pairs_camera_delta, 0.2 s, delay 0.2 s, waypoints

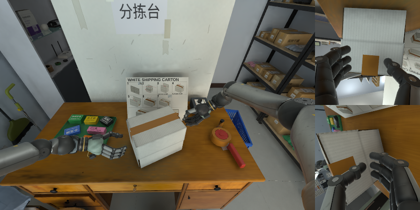R 166 86 798, -77 52 37, 64 55 54, 7, tips 0 -12 143, 23 13 145, 0 13 146, -23 13 145. L -178 185 668, 87 10 48, -33 -61 72, 69, tips 0 44 145, 23 -43 146, 0 -42 146, -23 -43 146. Base. Head -11 40. Camera 720, 0 -76 -65

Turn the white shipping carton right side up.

R: position x=-11 y=+5 z=-3 rotation rx=+0.1 ry=+0.1 rz=+0.1 grip=+7 thumb thumb_x=+0 thumb_y=-5 thumb_z=+2 index index_x=+0 index_y=+2 index_z=+1 middle middle_x=+0 middle_y=+3 middle_z=+1 ring ring_x=+0 ring_y=+2 ring_z=+0 | L: position x=+9 y=-5 z=+5 rotation rx=-0.1 ry=-0.3 rz=+0.4 grip=+1 thumb thumb_x=+0 thumb_y=+0 thumb_z=+0 index index_x=+0 index_y=+0 index_z=+0 middle middle_x=+0 middle_y=+0 middle_z=+0 ring ring_x=+0 ring_y=+0 ring_z=+0 | base forward=+0 left=+0 turn_left=+0.0
